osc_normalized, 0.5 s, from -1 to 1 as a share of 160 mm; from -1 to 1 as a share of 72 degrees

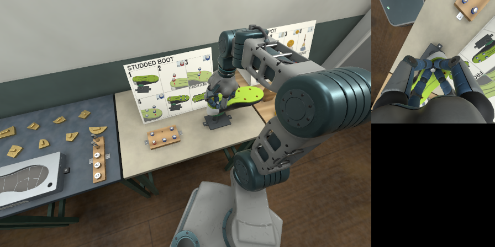R 448 252 987, 0 0 -100, 82 57 0, 13, tips 0 -16 156, 16 0 157, 0 16 157, -17 0 156. Base. Head 25 57. Camera 3 193 1494, 49 23 -84, 43 -90 0

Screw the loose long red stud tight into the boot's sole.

[-0.003, -0.002, -0.002, 0.000, 0.000, -0.813, 1.00, 0.000, 0.000, 0.000, 0.000, 0.000, 0.000, 0.000, 0.000, 0.000, 0.000, 0.000, 0.000, 0.000, 0.000, 0.000, 0.000, 0.000]
